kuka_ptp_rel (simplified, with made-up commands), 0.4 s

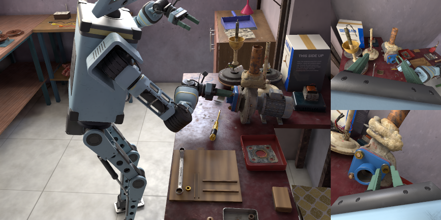R joints 57 20 -74 95 -38 -91 -137, 573 -144 911, 91 -38 -15, -15 -66 74, 27. L joints 65 55 -28 130 -110 57 14, 491 167 1180, 64 -67 -39, -72 -69 0, 90. Torso joints 473. Base. Camera -49 -1456 1773, 18 82 -55, 97 -25 -6

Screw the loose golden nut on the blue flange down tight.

R: PTP_REL {A1 -3.83, A2 -1.19, A3 5.04, A4 -0.04, A5 -3.38, A6 2.76, A7 16.87}
R: GRIP(14.1)
